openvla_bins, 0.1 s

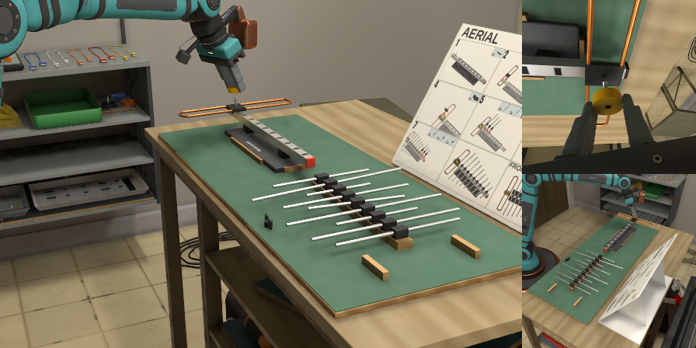R -60 -208 1674, 35 73 58, -67 -24 70, 30. Base. Camera 502, -3 -94 -35

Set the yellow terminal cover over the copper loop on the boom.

128 128 128 128 128 128 0 128 128 128
